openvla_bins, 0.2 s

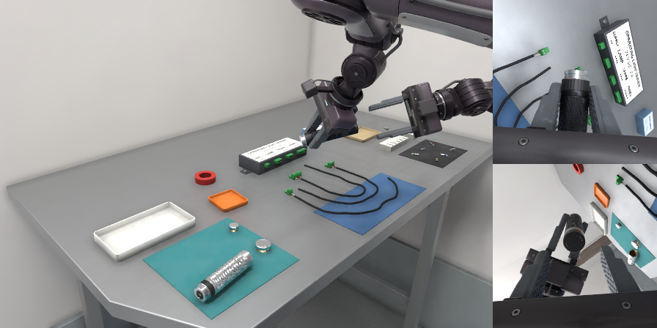R 294 -95 905, -97 25 5, 25 97 -7, 55. L 149 -61 909, -33 58 74, -18 -81 55, 29. Camera 472, 0 -91 -41

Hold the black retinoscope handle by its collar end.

128 128 128 128 128 128 127 128 128 128 128 128 128 45
